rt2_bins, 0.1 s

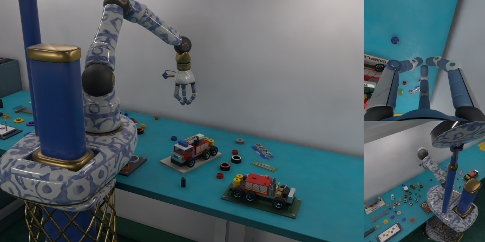R 513 -161 141, 3 -7 -100, 84 -53 6, 8, tips 0 -13 144, 11 6 143, -9 5 143. Base. Camera -1096 -694 757, 87 30 -39, 33 -94 2

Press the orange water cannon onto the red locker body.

0 137 148 126 125 127 152 219 128 128 128 128 128 128 128 128 128 128 128 128
